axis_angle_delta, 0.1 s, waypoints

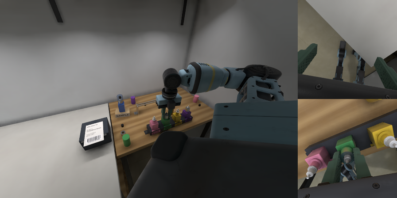R 315 -450 87, 0 -1 -100, -69 -72 0, 24. L 442 134 272, 0 0 -100, 0 -100 0, 110. Head -57 34. Camera 184 -74 457, 45 -69 -57, -84 -54 0

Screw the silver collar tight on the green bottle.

right position: 0.0 0.0 0.0; rotation: 0.01 -0.02 -1.00 14.6; gripper: 0.0
left position: 0.0 0.0 0.0
head: 0.1 0.0
